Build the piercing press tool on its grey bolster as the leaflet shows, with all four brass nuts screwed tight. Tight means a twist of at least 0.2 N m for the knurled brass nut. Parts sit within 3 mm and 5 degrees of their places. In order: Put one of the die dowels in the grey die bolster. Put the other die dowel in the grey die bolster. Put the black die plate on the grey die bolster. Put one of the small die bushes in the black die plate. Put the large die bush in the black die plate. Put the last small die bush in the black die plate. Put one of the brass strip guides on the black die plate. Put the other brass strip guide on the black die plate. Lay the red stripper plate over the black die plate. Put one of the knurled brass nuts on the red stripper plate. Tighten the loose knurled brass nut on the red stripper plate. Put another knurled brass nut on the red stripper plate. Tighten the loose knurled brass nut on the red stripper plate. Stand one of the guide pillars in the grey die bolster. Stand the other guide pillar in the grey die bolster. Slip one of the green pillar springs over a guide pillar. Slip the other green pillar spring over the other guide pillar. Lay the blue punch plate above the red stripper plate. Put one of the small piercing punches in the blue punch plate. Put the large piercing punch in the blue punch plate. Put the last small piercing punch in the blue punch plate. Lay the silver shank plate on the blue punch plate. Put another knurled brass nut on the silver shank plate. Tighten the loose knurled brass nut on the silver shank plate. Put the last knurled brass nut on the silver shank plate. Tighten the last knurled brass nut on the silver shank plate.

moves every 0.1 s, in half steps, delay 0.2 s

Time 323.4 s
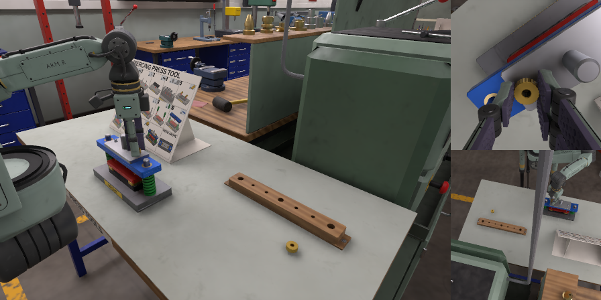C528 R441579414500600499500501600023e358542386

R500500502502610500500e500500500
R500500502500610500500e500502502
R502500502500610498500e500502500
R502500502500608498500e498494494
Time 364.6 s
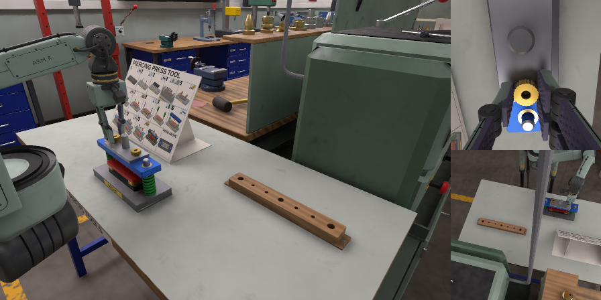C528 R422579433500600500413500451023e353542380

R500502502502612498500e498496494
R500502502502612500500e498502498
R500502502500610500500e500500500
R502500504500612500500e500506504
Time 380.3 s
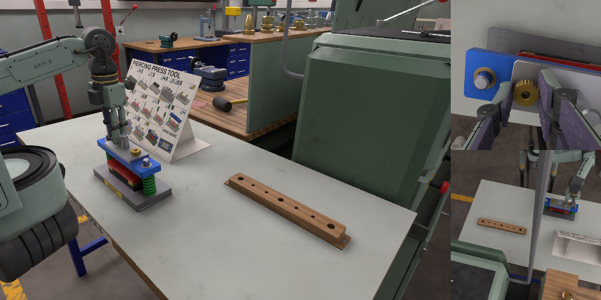C528 R421580434500600500580500441024e353547382

R502502500500500500510
R502502500500500500506
hold
hold
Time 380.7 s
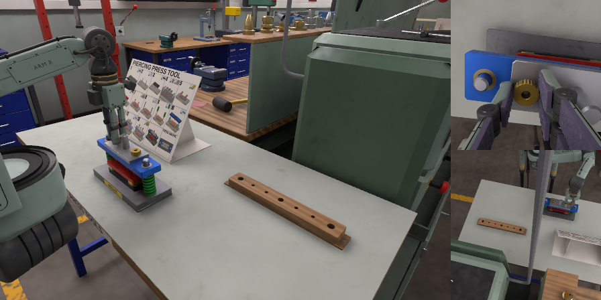C528 R422580433500600500580500440030e353547382

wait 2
R500472500500500500504e506478498
R500442498e512464498
R500422482e512460494
R499416466e508458486
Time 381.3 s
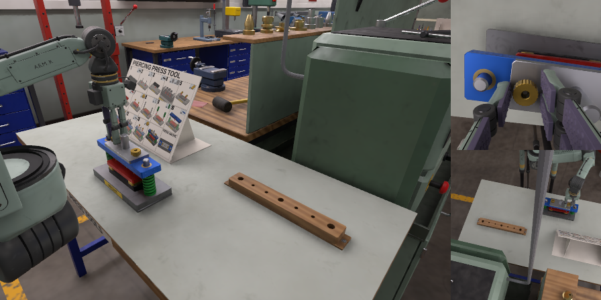C528 R422576434500600500580500440032e354543382

R501422448e501458474
R502434434e497464468
R501452440
R501466456e498494492
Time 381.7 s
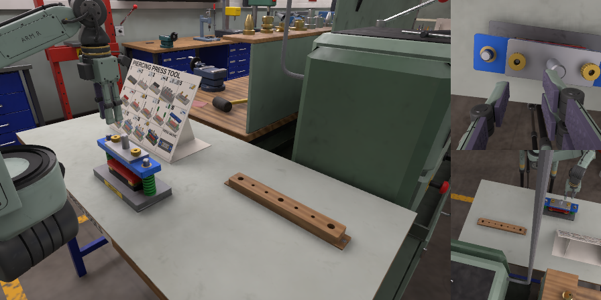C528 R422559425500600501580500440034e354535376

R499484476e500504504
hold
R500500500
R500500500
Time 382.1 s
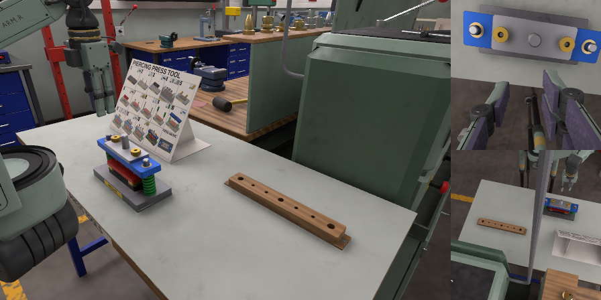C528 R422553417500600501580500440034e354535375

R500502502498498500500
R498508514500486500500
R497520526500474500500
R495544538500458500500e498500496
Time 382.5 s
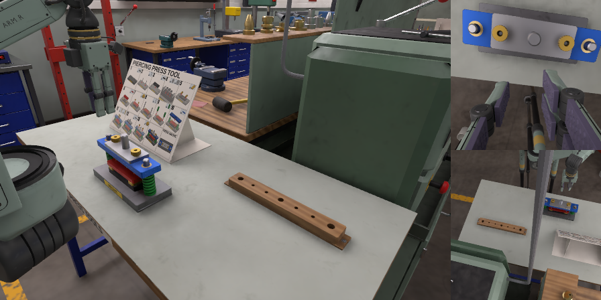C528 R422553417500600500581500442034e354534376

R495562544500444500500e496500492
R493552534500438500500e496504496
R494532520500438500500e496506498
R494516510502436500500e496502496
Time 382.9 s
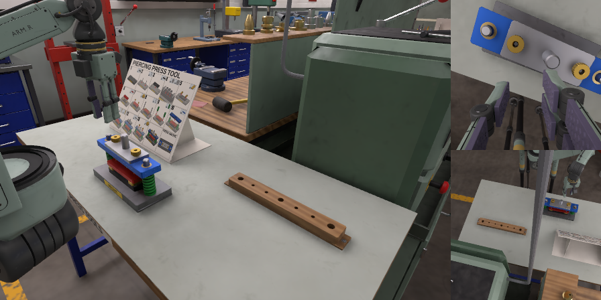C528 R421563425500600499596500473034e353535375

R496506504502436500500e496502496
R498506504500438500500
R500512508500438500500e502500502
R502514510500438500500e500506506
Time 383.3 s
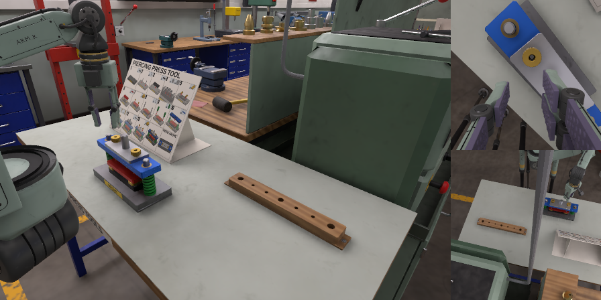C528 R420566427500600500598500521034e353535374

R502514510500438500500e502504506
R502512510500438500500e502500504
R504514510500438500500e502504506
R504514510500438500500e502498502
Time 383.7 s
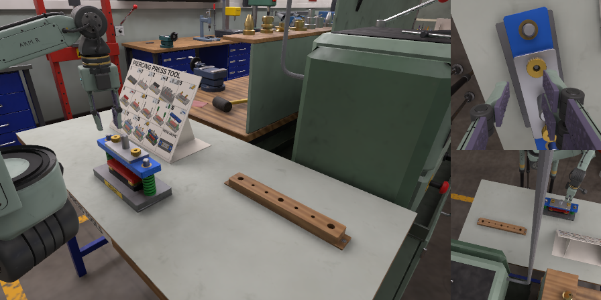C528 R420569429500600500578500563034e353535375

R504514510500438500500e504498504
R502512508500438500500e502500504
R502512508500442500500e502504506
R502510508500454500500e502502504
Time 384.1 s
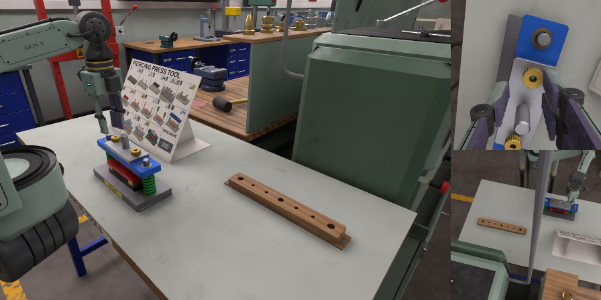C528 R421572432500600500540500592034e354535376

R502508506500466500500e500508506
R502504504502480500500e500508506
hold
R500500498500500500500
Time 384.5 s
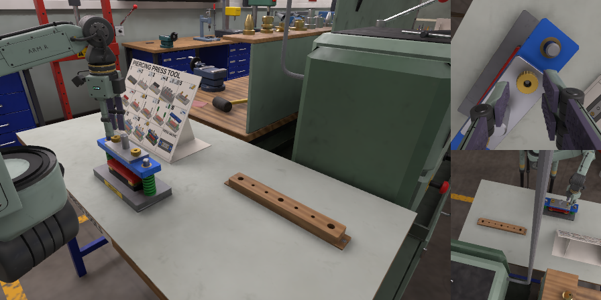C528 R421574433500600500509500600034e354537378

hold
hold
hold
R500514502
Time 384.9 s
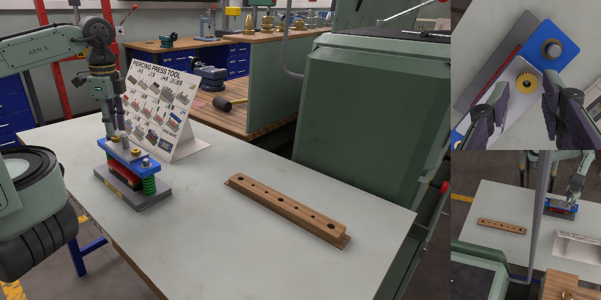C528 R421574433500600500508500600034e354537378

R500526502
R500526502
R500518500
R500510500
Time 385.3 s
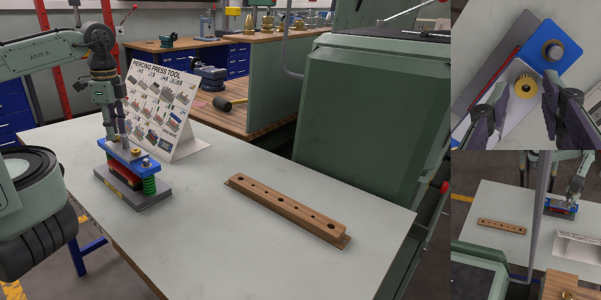C528 R421578433500600500508500600034e353539378

R500504500
hold
hold
R500500500500500500466
hold
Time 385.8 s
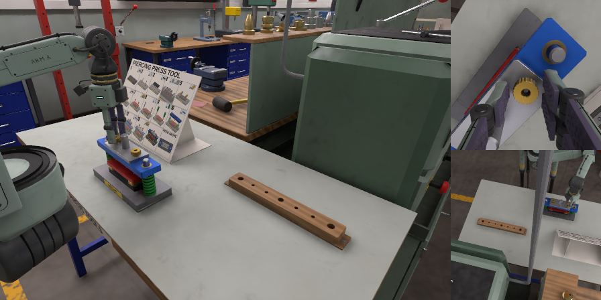C528 R421580433500600500508500600034e353540378

hold
hold
hold
hold
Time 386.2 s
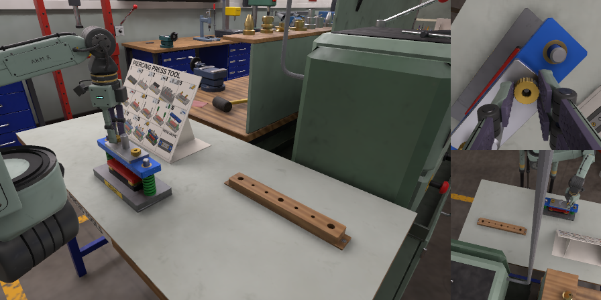C528 R421580433500600500508500600024e353540378

R500500502500506500500
R500500502500544500500e500512508
R500500502500584500500e498522512
R502500502500600500500e500510506
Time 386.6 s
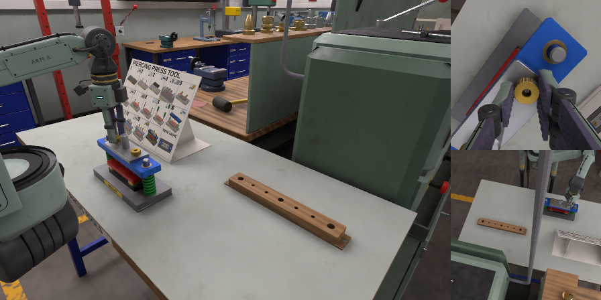C528 R421580433500600500522500598024e353541379

R502500500500606500500e500506504
R500500500502608500500e500500500
R500500502500606498500e498504500
R502500500500604500500e500500500
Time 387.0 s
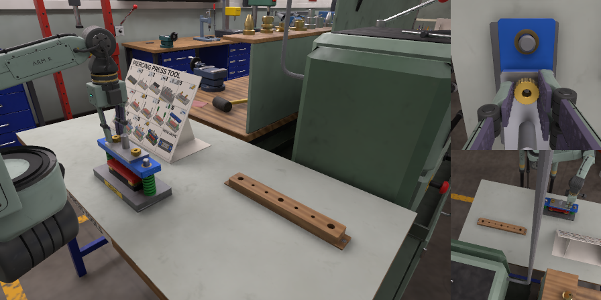C528 R421580433500600500584500555024e353543380

R502500500500602500500e500492496
R500500500500604500500e500498498
R500500500500598500500e498516506
R502500500500562500500
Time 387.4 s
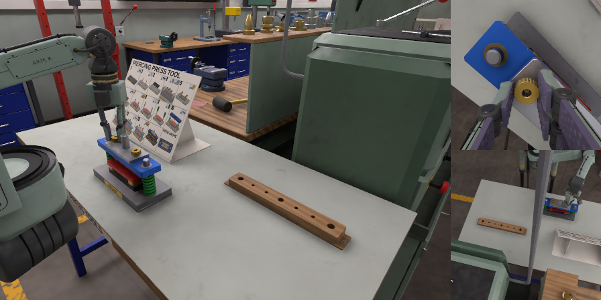C528 R421580433500600500598500481024e353542380

R500500500500524500500
hold
hold
R500500500500502500510
